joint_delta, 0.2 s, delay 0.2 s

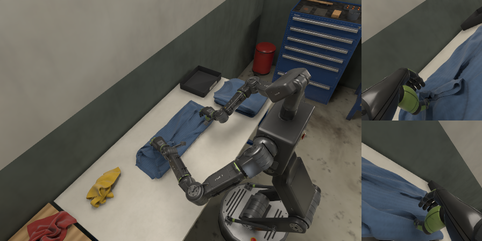R joints 70 27 -101 103 11 -92 109, 537 -115 59, 33 -13 -94, 88 -33 35, 31, tips 15 24 125, 21 70 125, 4 70 125, -13 71 122, -28 72 109. L joints 44 48 -57 85 40 -24 24, 630 245 69, 40 -14 -90, -85 31 -43, 32, tips 15 -23 124, 21 -70 126, 4 -70 126, -12 -71 122, -28 -72 109. Torso joints 436. Base. Camera -96 884 1294, 44 -53 -73, -80 -60 -6

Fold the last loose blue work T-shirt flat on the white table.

R504502502492519520491499t500500500i500500500m500500500l500499500 L502496498494502502498499t500500500i500500500m500500500r500500500l500499500 B500500500
